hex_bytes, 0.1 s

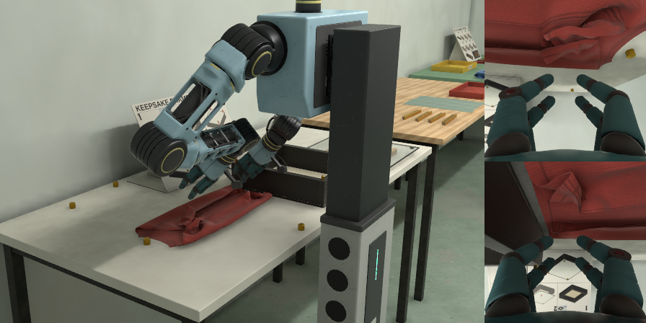R 8 566 1716, -53 76 37, -57 0 -82, 31, tips 18 -24 131, 19 23 131, -19 23 132, -19 -23 131. L -134 535 1495, -61 73 30, -45 -1 -90, 30, tips 18 23 131, 19 -23 131, -19 -23 131, -19 23 131. Base. Camera 1446, 0 30 96, 100 0 0

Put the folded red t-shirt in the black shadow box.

81A8077DE80086F801BB88008008008008008008008008008008008007B97B580C81D8A0822BB6800800800800800800800800800800800800800800800
